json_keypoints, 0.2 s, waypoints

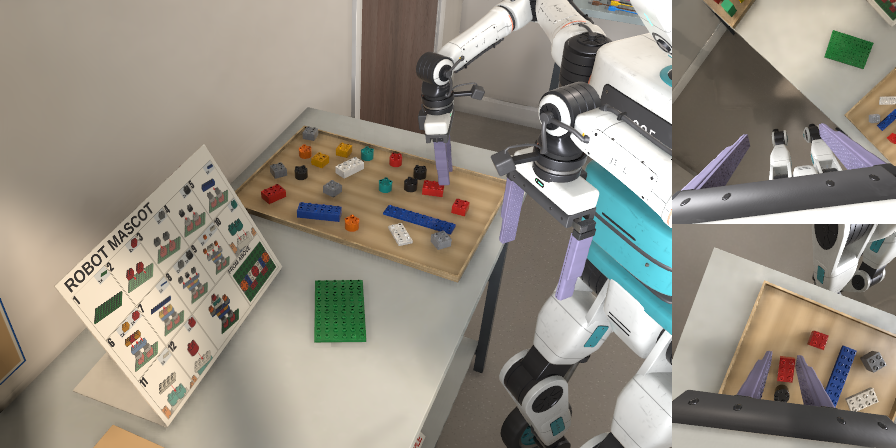R 184 -459 56, -14 11 -98, 62 78 0, 44. L 368 60 277, 0 0 -100, 0 -100 0, 128. Base. Camera 977 673 1001, -32 -71 -63, -91 42 0
{"right": {"points": [200.0, -472.4, 174.4, 163.8, -484.2, 56.2, 203.6, -434.1, 56.3]}, "left": {"points": [368.3, 60.4, 396.6, 368.4, -13.7, 276.7, 368.2, 134.3, 276.6]}, "base": [0.0, 0.0, 0.000]}

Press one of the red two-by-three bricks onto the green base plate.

{"right": {"points": [199.7, -472.2, 173.5, 163.8, -484.2, 55.2, 203.6, -434.1, 55.4]}, "left": {"points": [368.2, 60.4, 396.7, 368.3, -13.7, 276.8, 368.1, 134.3, 276.7]}}
